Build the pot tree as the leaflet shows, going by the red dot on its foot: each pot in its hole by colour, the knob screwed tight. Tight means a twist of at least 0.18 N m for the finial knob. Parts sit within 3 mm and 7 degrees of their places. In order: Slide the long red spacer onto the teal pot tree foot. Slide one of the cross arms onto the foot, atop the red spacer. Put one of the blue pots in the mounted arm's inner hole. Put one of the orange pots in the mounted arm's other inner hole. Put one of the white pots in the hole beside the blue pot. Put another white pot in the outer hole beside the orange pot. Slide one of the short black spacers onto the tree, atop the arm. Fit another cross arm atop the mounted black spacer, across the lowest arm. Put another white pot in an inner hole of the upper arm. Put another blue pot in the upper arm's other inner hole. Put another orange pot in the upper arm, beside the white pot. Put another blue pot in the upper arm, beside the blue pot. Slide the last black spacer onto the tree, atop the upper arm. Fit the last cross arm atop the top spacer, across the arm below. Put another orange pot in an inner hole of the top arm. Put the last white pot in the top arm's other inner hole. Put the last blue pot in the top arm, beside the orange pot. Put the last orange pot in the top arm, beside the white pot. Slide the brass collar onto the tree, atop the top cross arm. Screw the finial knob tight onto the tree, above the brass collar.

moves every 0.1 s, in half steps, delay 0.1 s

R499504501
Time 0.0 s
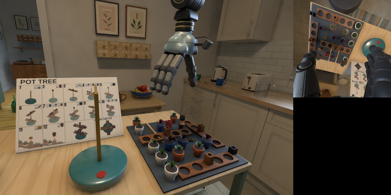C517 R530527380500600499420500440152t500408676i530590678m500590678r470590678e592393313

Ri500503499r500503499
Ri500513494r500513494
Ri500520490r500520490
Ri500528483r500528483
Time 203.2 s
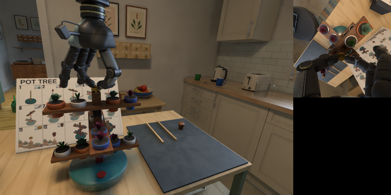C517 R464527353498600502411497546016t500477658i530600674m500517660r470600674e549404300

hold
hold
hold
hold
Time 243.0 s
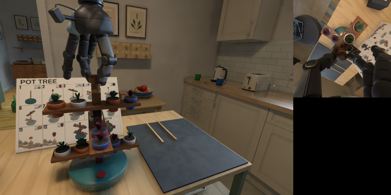C517 R465518353501600498435502576028t500472676i530595676m500524678r470595676e551403300

R497502500499592499500
R497500500501594499500
R496500499501594499500
R496502499501592499500
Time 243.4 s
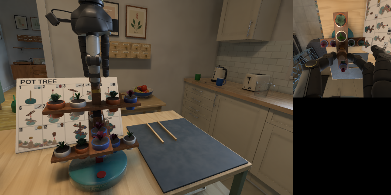C517 R465518353501600498489502599028t500473676i530595676m500524678r470595676e548403295

R496502501500592497500
R496500501500592497500
R496500501500594500500
R496502501500594500500
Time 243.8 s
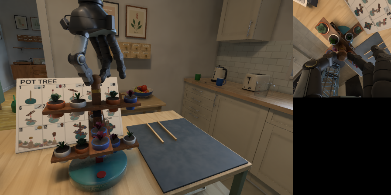C517 R465518352501600498561501579028t500473676i530595676m500524678r470595676e544404290

R496502501501592499500
R496502501500592497500
R497500503501594499500
R497502503501594499500
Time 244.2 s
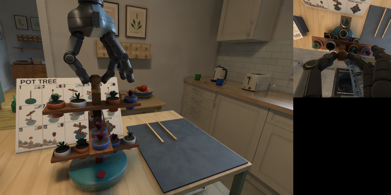C517 R465518352501600498597499522028t500473676i530595676m500524678r470595676e541405285

R499502501501592499500
R497502503500590497500
R499502501501562499500
R499502501500526500500
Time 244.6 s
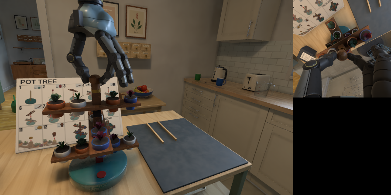C517 R465518352501600499595498470028t500473676i530595676m500524678r470595676e537407281

hold
hold
R499500501501500499500t500507498m500489497
R499500501501502499500t500501500m500498500
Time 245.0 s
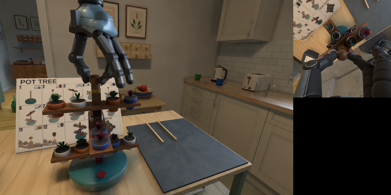C517 R465518352501600498595498469028t500473676i530595676m500524678r470595676e537407281

R499502501500504500500t500499500m500501500
R500502503500498500500
R499502504499464501500t500499499m500501499
R499502504499426501500
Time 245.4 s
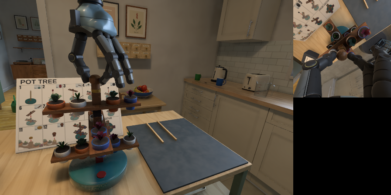C517 R465518352501600498597499477032t500471676i530595676m500526678r470595676e538406281

R499502504499408501500t500496500m500504500
R497502503499406501500t500495500i500513493m500505500r500513493
R497502503499406501500t500496500i500519490m500504500r500517491
R499502504499406501500t500498500i500519489r500517490
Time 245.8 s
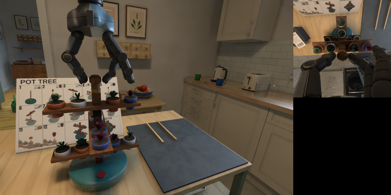C517 R465518352501600498586500551041t500467676i530610669m500531678r470608669e542405287

R499502504499406501500i500514490r500515489
R497504503499406501500i500511491r500513490
R497504503499408501500i500510491
R499504504499410501500r500506496
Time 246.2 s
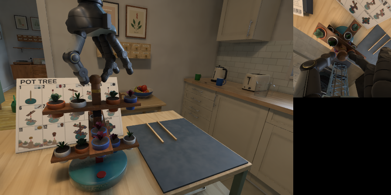C517 R464518352501600498542501591041t500466676i530620661m500531678r470622659e545404292

R500502503499412501500r500503498
R499502501499410501500i500503497
R497502503499410501500i500503497
R497502503499410501500i500503497
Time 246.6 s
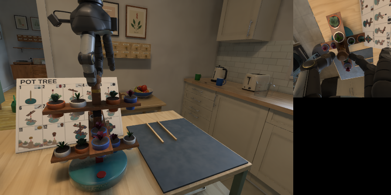C517 R465518353501600498469502595041t500466676i530618663m500531678r470625657e548403297

R497502503499410501500i500503497
R497502503499410501500i500503497
R497504503499410501500
R497504503499410501500i500505496
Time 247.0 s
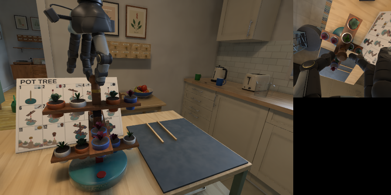C517 R464518352501600498422502562041t500466676i530616665m500531678r470625657e551403302

R499504501499410501500
R499502501499412501500
R500504503499412501500i500505496e527484499
R497502503499410501500i500504496
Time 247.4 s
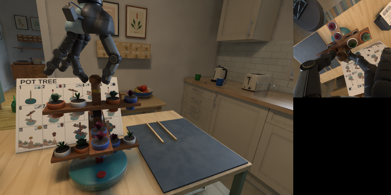C517 R465518352501600498400501493041t500466676i530621660m500531678r470625657e554404306

R496502501500410500500
R497502503500410500500i500504496
R500504503499408501500
R500504503499406501500
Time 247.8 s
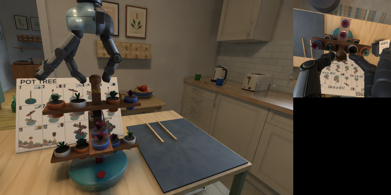C517 R464518352501600498427500432041t500466676i530621660m500531678r470625657e557404310

R500504503499406501500
R499504501499406501500
R497504503499406501500
R497502503500406500500i500505496
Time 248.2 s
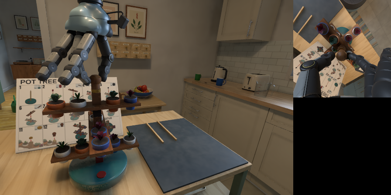C517 R465518352501600498479498402041t500466676i530621660m500531678r470625657e560405316

R497502503500406500500
R499504501499406501500i500503497
R500504503499416501500
R499504504499450501500
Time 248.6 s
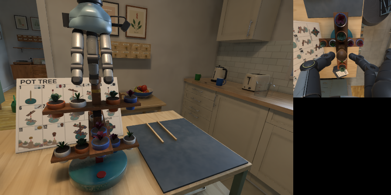C517 R465518352501600498544498410041t500466676i530625657m500531678r470625657e563407322

R497502503499482499500
hold
hold
R499504501500504500500t500502500m500498500
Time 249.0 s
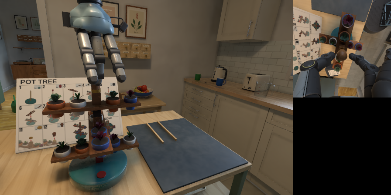C517 R465518352502600498551497414041t500466676i530625657m500531678r470625657e563408323

Rt500505500m500496500
R497502503500504500500m500496500
R499502504t500505500m500496500
R500502503500504500500t500505500m500496500
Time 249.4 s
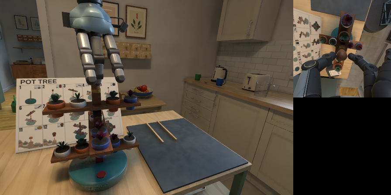C517 R465518352502600498549498413033t500471676i530625657m500527678r470625657e563408323

R499504501500510500500t500501500m500496500
R497502500500540500500m500499500
R497502503500572500500t500510497i500497503m500487496r500498501
R497502503501590499500t500521493i500493506m500473489r500495504
